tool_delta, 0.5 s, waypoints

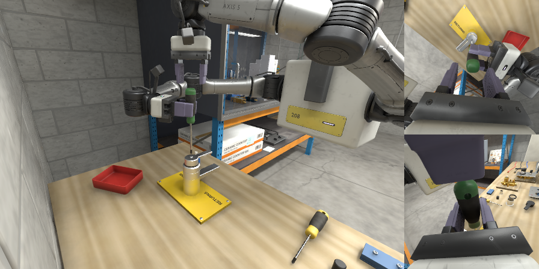R -31 129 544, 98 5 -21, -20 -4 -98, 33. L -29 45 543, 0 100 0, -98 0 20, 52. Base. Camera 426, 1 36 93, 100 -2 0

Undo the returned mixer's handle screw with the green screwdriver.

R500500500500500500467 L503501537500499500500 B500500500
